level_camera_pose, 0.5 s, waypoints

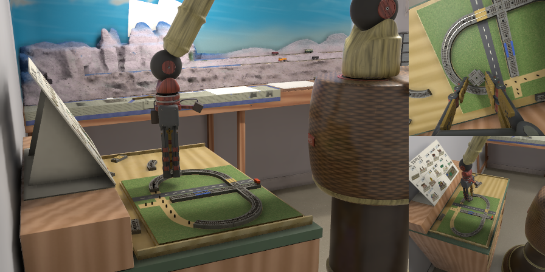R -101 394 1184, 0 100 1, 9 1 -100, 44. Base. Camera 468, -1 25 97, 100 3 0
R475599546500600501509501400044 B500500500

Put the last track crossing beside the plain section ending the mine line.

R470600519501600500474500404034
